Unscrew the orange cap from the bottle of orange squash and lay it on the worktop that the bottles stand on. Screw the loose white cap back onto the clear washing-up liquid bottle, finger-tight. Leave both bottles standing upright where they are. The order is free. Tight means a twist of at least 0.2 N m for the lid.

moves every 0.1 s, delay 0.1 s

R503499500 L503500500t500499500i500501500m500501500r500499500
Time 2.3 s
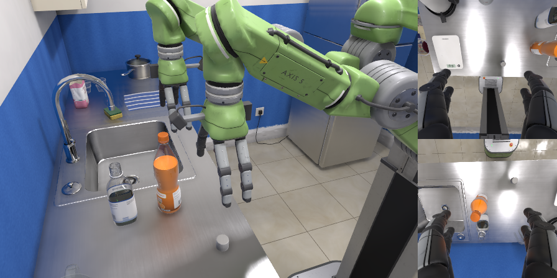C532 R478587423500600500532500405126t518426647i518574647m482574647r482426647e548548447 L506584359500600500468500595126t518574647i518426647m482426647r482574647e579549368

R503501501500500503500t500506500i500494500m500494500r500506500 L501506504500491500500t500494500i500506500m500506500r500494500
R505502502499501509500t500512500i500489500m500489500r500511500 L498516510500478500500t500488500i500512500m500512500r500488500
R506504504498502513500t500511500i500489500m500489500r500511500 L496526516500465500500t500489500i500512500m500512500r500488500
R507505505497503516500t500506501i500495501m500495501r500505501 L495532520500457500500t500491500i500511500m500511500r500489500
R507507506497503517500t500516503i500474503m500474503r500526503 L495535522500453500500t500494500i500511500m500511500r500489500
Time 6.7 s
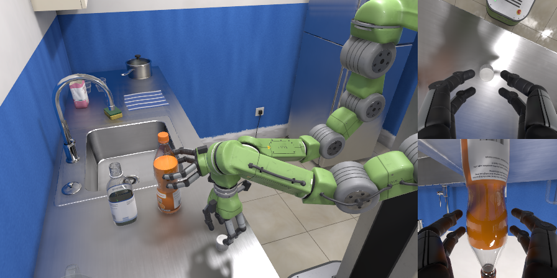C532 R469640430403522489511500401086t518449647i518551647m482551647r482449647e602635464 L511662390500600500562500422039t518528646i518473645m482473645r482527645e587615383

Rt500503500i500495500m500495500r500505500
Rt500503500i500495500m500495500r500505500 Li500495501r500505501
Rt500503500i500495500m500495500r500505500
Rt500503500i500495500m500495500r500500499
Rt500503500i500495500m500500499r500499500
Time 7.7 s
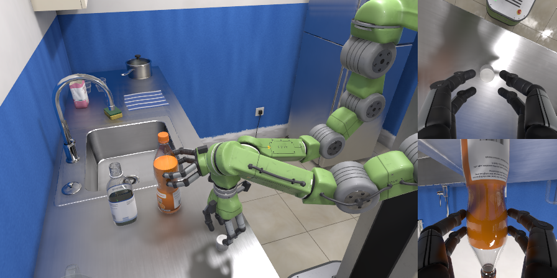C532 R469640430403522489511500401071t518457647i518543647m482544647r482455647e602635464 L511664390500600500562500422039t518528646i518472646m482472646r482528646e587616383

Rt500524495i500463490m500464491r500535492 L501523500t500495500i500504500m500504500r500496500
L501512500t500495500i500504500r500496500
Ri500467491m500468492 Lt500495500i500504500m500504500r500496500
Lt500495500i500504500m500504500r500496500
Lt500496500i500504500r500496500
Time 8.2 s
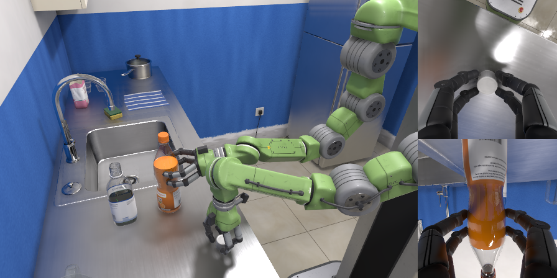C532 R469640430403522489511500401061t518460646i518537646m482538646r482460646e602635464 L510673390500600500562500422024t518519646i518479646m482478646r482521646e588617383

Lt500496500i500504500m500504500r500496500
Lt500495500i500504500r500496500
Lt500501500i500504500m500504500r500496500
Lt500499500i500501500m500500501r500500501
R501499500 Lt500495498i500506498m500506498r500494498
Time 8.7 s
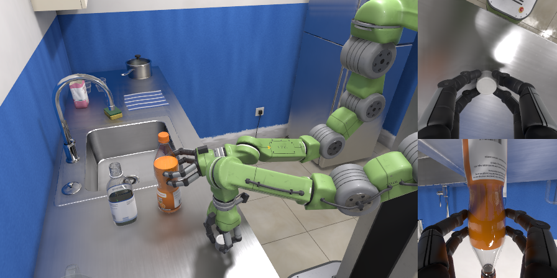C532 R469640430403522489511500401061t518461646i518537646m482538646r482460646e602635464 L510673390500600500562500422017t518515647i518482647m482481646r482517647e588617383

Lt500490496i500511495m500512495r500488495
hold
Lm500511496
Li500510497m500510497
Li500509497r500491497
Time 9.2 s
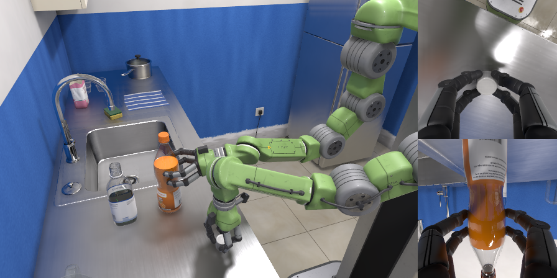C532 R470640430403522489511500401061t518461646i518537646m482538646r482460646e602635464 L510673390500600500562500422013t519513646i518484645m482483646r482516646e588617383

hold
hold
L501486501500496500500
L501472502500492500500
L500459503500489500500i500511496m500511496r500490496
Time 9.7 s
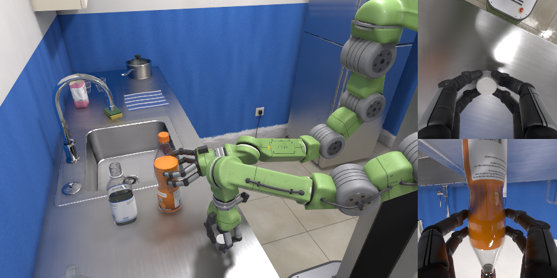C532 R470640430403522489511500401061t518461646i518537646m482538646r482460646e602635464 L511672390500600500564500423014t519513646i518484646m482483646r482516646e587617383

L501453503500487500500t500492497i500512496m500512496r500488496
L501448504500485500500t499491496i500514495m500514495r500487495
L501447504500485499500t499490496m500515494r500486494
L500446504500484499500
R501498499 L500446504500484499500
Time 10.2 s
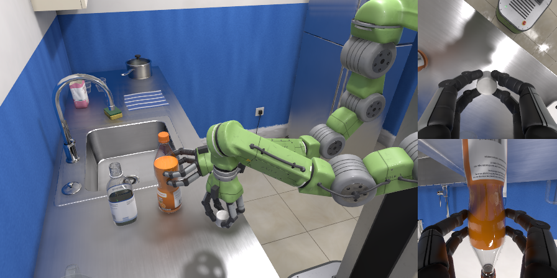C532 R470640430403522489511500401061t518461646i518537646m482538646r482460646e602635464 L510648392499600500580500440013t519513646i518484646m482483646r482515646e584610385

R503492498 L501446504500485500500
R505485494 L502446504500485500500t500492497i500511496m500512496r500489496
R511483485 L502445504500485500500t500494498i500509497m500509497r500492497
R518487475 L502445505500484500500
R525492467 L501447510500483500500
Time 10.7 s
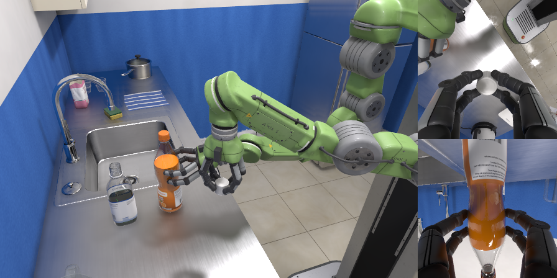C532 R471637428403523489511500401061t519460646i518537646m482538646r482460646e603635464 L509620394500600500594500465013t519513646i518484646m482483646r482515645e582585386

R527493462 L499451517500481500500r500491497
R529495457 L496459528500479500500
R531498455 L493469537501478500500
R532497455 L491481543501479500500t499491497i500511496m500512496r500488496e486479522
R531497456e500499493 L491491543500481501500t499490496i500513495m500513495r500486495e487484523
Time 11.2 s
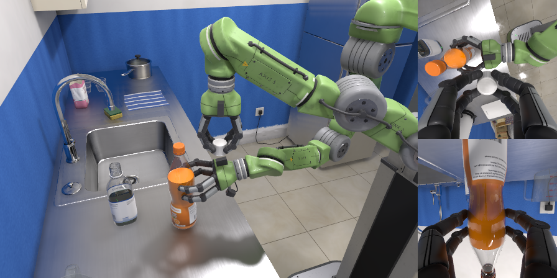C532 R484636407403522489511500401061t519461646i518537646m482538646r482460646e606636460 L507597406501600500600499500013t519514646i518484646m482483646r482516646e578562392

R528497460e499500492 L493498537500485501500i501514495m501514495e490490521
R525498465e498499485 L496501529500489501500e492496515
R521500471e498499487 L499500516
R517502476e498499489
R511507485e499500493 L502500499501500501500t499494498i501509497m501509497r501491497
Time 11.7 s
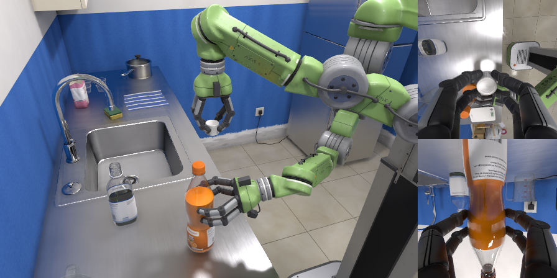C532 R497636388403522489511500401061t519461646i518537646m482538646r482460646e607635454 L503595423501600499597499524013t519513646i518484646m482483646r482515646e573556402

R506508493 Li501509497m501509497r501491497
R502507499 Li501509497m501509497r501491497
R502503500 Li501509497r501491497
L504499500
hold
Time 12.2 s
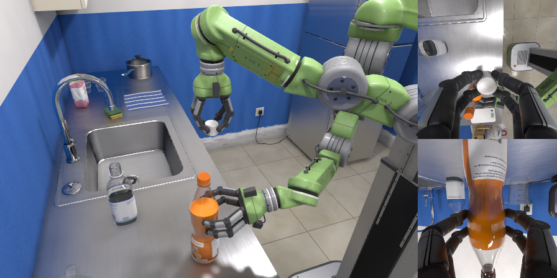C532 R500640384403522489511500401061t519461646i518537646m482538646r482460646e607636452 L502596423500600500597500524013t519514646i518484646m482483646r482516646e573557402

hold
R501499500
hold
hold
hold
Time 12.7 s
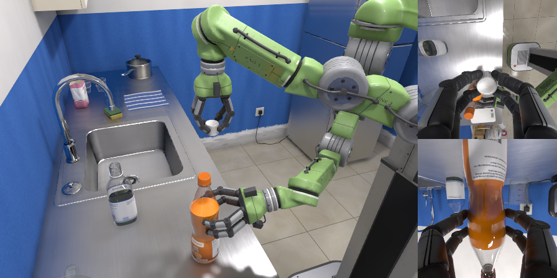C532 R500640384403522489512500401061t519461646i518537646m482538646r482460646e607636452 L503596423500600500597500524013t519514646i518484646m482483646r482516646e573557402

L504499499
hold
hold
hold
R501501500t500516497i500476495m500476495r500524495
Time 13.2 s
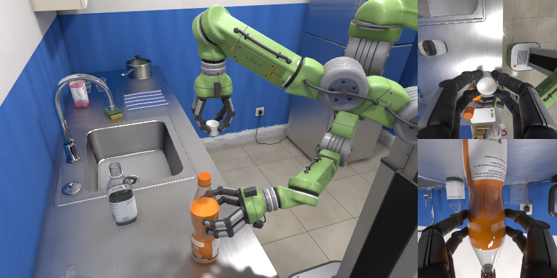C532 R500640384403522489511500401061t518461646i518537646m482538646r482460646e607636452 L503596423500600500597500524013t519514646i518484646m482483646r482516646e573557402

Rt500505499i500492499m500492499r500508499
Rt500499500i500501500m500501500r500499500
Rt500499500i500501500m500501500r500499500
Rt500499500i500501500m500501500r500499500
Rt500499500i500501500m500501500r500499500
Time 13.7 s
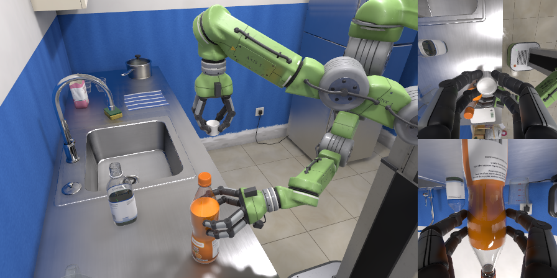C532 R500640384403522489512500401066t518458646i518540646m482541646r482457646e607636452 L503596423500600500597500524013t519514646i518484646m482483646r482516646e573557402

Rt500496500i500506500m500505500r500496500
Rt500489500i500512500m500511500r500489500
Rt500484500i500518500m500518500r500484500
Rt500487500
Rm500508500r500493500 L503499500
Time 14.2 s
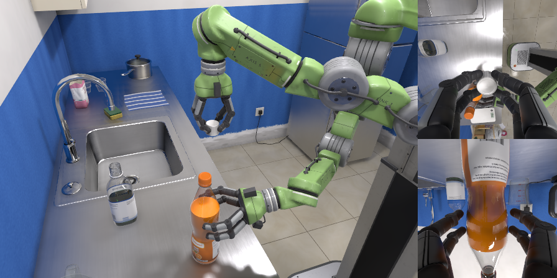C532 R500641384403522489511500401089t518447646i518552647m482552646r482447647e607636452 L503596423500600500597500524013t519514646i518484646m482483646r482516646e573557402

hold
hold
hold
hold
hold
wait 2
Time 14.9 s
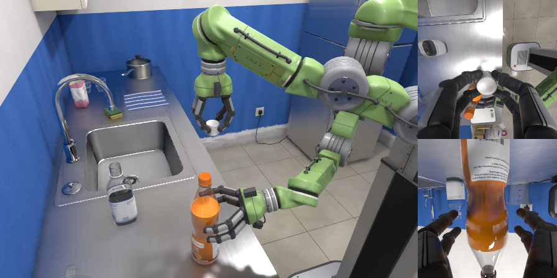C532 R500641384403522489511500401104t518440646i518560646m482560646r482440647e607636452 L503596423500600500597500524013t519514646i518484646m482483646r482516646e573557402

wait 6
R503499500
R511499501
R522498502 Lt499492497i501509497m501509497r501491497
R534497504
R540497508
R534499522500501500500
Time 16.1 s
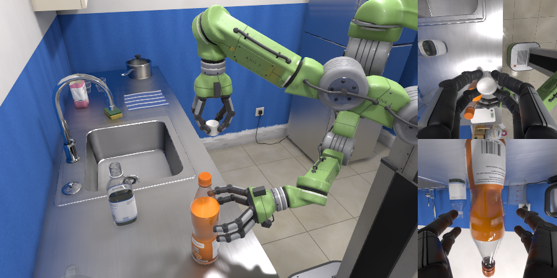C532 R508640385403522489512500401104t518440646i518560646m482560646r482440647e611637456 L503596423500600500597500524013t518513646i518484646m482483646r482516646e573557402

R522503537500502500500
R509507548500502500500
R498509551500502500500
R484509547500503500500
R472509540
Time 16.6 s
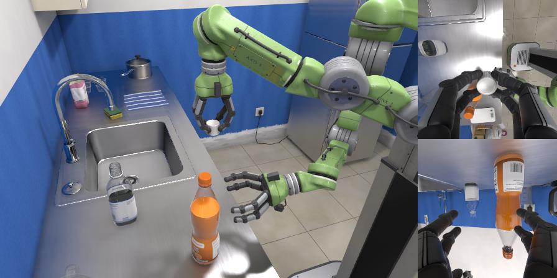C532 R517643404403523490510500400104t518440646i518560646m482560646r482440647e622638473 L503596423500600500597500524013t518513646i518484646m482483646r482516646e573557402

R462509531500502501500
R455508523500502501500
R450507513500503500500
R448505506
R448504500
